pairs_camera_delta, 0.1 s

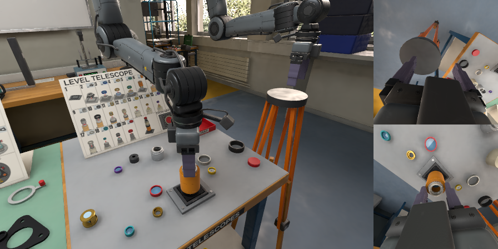R 7 103 482, 4 88 48, 3 -48 88, 46. L 391 -163 667, 4 88 48, -68 38 -63, 94. Base. Camera 1272, -4 -88 -48

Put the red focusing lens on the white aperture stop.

R: position x=+0 y=-4 z=-2 rotation rx=-0.1 ry=+0.0 rz=+0.0 | L: position x=+0 y=+0 z=+0
